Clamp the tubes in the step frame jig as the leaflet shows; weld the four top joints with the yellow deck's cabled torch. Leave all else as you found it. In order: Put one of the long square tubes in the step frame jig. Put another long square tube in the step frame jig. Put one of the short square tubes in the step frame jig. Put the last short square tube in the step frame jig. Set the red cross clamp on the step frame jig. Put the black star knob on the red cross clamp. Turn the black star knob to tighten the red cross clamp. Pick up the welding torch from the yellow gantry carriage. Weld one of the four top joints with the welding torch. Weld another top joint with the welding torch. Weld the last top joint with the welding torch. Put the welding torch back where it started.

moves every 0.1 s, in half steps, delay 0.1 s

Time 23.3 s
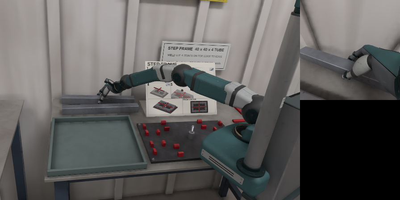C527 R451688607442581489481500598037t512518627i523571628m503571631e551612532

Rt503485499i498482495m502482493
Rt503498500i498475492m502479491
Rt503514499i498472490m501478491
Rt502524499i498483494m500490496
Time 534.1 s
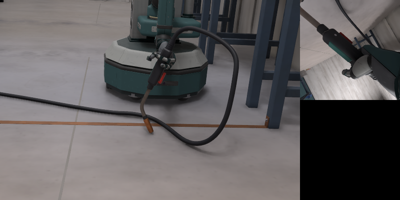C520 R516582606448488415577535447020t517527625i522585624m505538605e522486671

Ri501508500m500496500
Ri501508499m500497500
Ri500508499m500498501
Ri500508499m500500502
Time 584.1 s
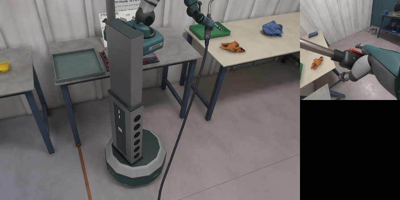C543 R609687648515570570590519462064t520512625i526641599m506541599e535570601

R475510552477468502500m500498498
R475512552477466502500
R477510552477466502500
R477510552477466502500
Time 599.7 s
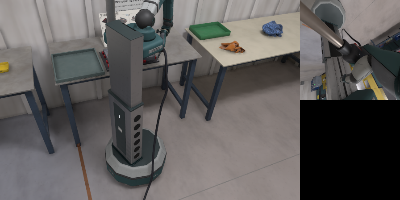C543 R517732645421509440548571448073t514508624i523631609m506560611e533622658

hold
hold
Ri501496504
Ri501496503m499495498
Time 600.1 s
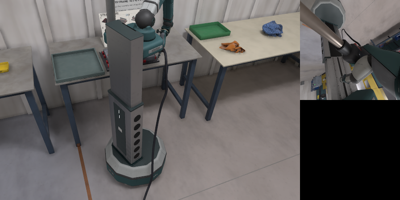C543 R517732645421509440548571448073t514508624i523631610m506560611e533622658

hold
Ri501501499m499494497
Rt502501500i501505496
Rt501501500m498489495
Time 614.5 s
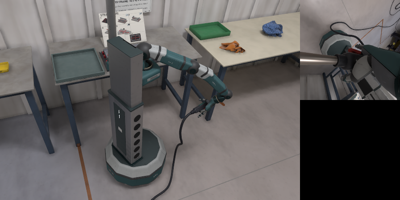C543 R613823585430537561470563428079t512513624i528642599m507571618e583731578

R500544515e500548511
R500542515e500548511
R501542517e501546513
R501542517e501546513
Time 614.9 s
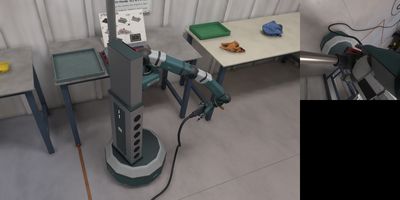C543 R613833585430537561470563428079t512513624i528642599m507571619e583741578

R501540517e501544513
R500542515e500546511
R500544515e500548511
R500544515e500550511
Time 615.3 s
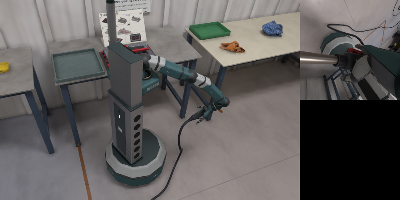C543 R613842585430537561470563428079t512513624i528642599m507571619e583751578

R500542515e500546511
R499542513t503508500m498491498e500546511
R499546513t504511500m497492500e500548509
R499546513t504512500e500548509
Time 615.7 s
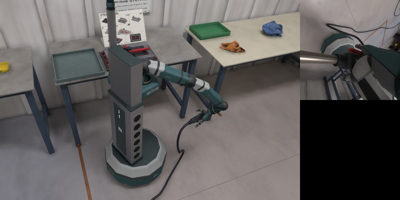C543 R613854586430537561470562428075t514517624i528642599m506572620e583761579

R499544513t503511500e501546508
R501538513t502509500m498489499e501538508
R500534511t502508499m498489499e506530508
R500526511e506524508
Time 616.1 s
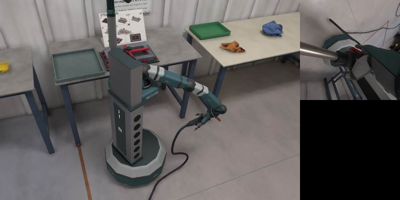C543 R613862586430537561470562428069t516524624i528642599m505573622e583769579

R500520511495496502500
R500514511
R500506511495498502500
hold
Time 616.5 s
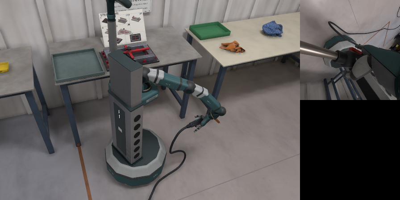C543 R613865586429537561470563428068t516525624i528642599m505572622e584773579

hold
hold
hold
hold
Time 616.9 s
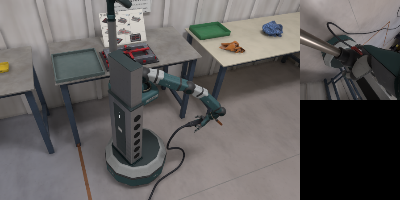C543 R613865586430537561470563428067t516525624i528642599m505571622e583773579

hold
hold
hold
hold
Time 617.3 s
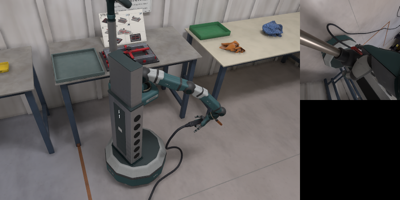C543 R613865586430537561470563428067t516525624i528642599m505571622e583773579

R499502512
R499510512e500512509
R499520512e498524510
R501530513e500532509
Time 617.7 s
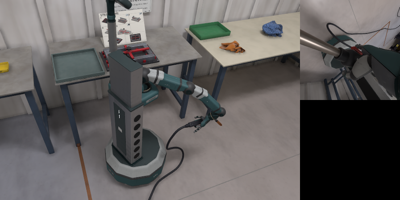C543 R613868586430537561470562428067t516525624i528642599m505571622e583776579

R501540513e500544509
R499550512e500556509
R500556511e495566509
R500554511e495564509
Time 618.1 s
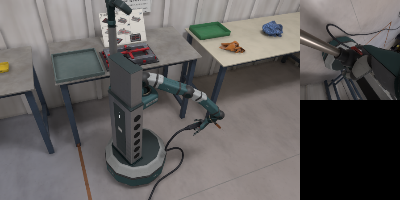C543 R613881586430537561470562428066t516525624i528642599m505571622e583787579

R500546511e499550507
R500544511e501546506
R500544511e501546506
R500544511t501502500m499493499e501546506
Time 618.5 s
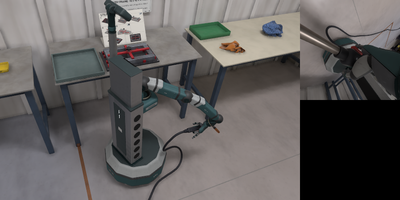C543 R613890586430537561470562428064t517527623i528642599m505568622e583798579

R501542508496496502500t502501500m498494500e501544506
R501546508e500548504
R501546506496498502500t502501500m498495500e500546504
R501544506m499495500e502542504
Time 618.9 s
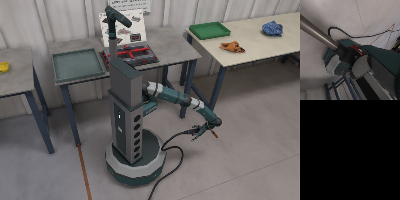C543 R613900587429537560470562428061t519528623i528642599m503565622e583809579

R501546506500498500500m499494500e502544504
R501546506m499494500e500544504
R500484500498502501500e511472500
Rm499495500e504458498
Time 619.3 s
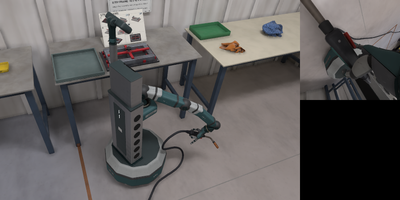C543 R613903586429537561470562428060t519528624i528642599m501563625e583813579

Rt501502500m500493499e494486501
R495506504i499501499
hold
R501500502500500500500i499501498
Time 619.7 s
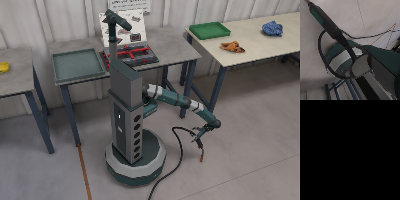C543 R612903586429537561470562428057t520530624i527643598m501560625e583812579

Ri499502498
Ri500503497
Ri500504495
Ri500501498
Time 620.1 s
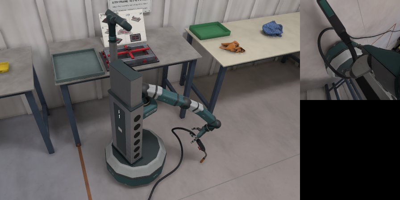C543 R612903586429536561470562428058t520530624i527646594m501560625e583812579

Ri500499501
Ri500498502
hold
hold
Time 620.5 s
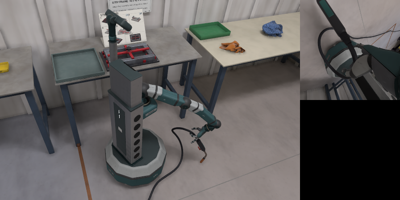C543 R613903586429536561470562428057t520530624i527644597m501560625e582812579

hold
Rt499492501m501497499
Rt500496501m504487493
hold
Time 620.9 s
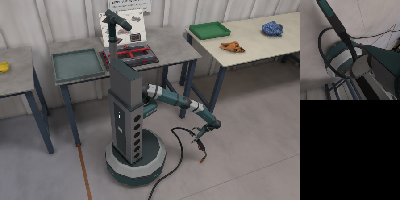C543 R612903586429536561470562428061t520525624i527644597m503558624e583812579

Rm502487492
Rm501489492
hold
R501496502m499492493
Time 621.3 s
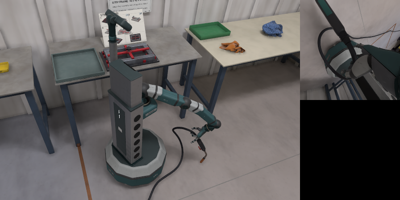C543 R612903586429536561470562428055t520525625i527644597m507547617e582812579

Rm498493493
hold
Rm499494494
hold
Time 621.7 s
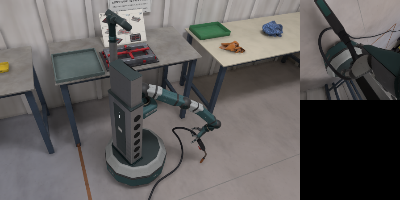C543 R612903586429536561470562428054t520526625i527644597m505545614e582812579

hold
hold
hold
hold
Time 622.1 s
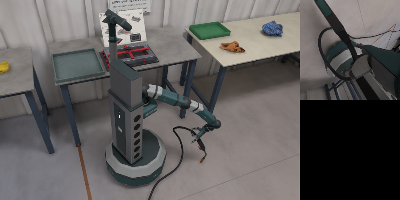C543 R612903586429536561470562428053t520526625i527644597m505544613e582812579

hold
hold
hold
hold
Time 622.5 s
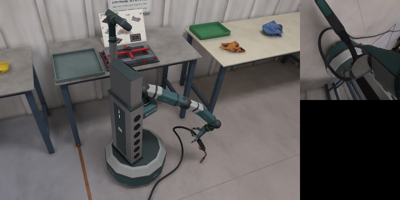C543 R612903586429536561470562428053t520526625i527644597m505544613e582812579

hold
hold
hold
hold
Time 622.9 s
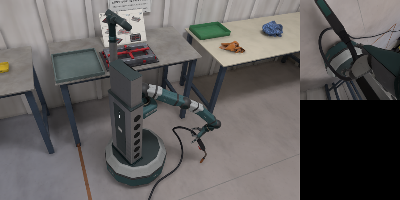C543 R612903586429536561470562428053t520526625i527644597m505544613e582812579

hold
R501496502e505488502
Re506486499
Re509484500
